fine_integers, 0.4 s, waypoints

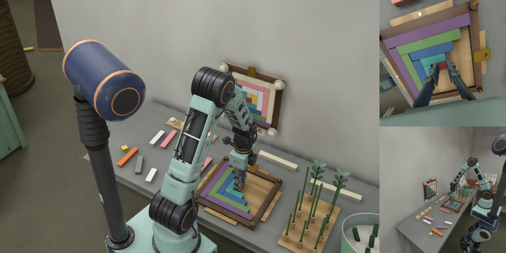R 429 58 39, 0 0 -100, 98 18 0, 22. Base. Camera -426 -528 1205, 54 53 -65, 68 -73 -3
42896,5772,3923,-20081,-24094,-3,2246,0,0,0

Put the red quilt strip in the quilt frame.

42867,5828,3761,-20077,-24214,24,3777,4,-35,1
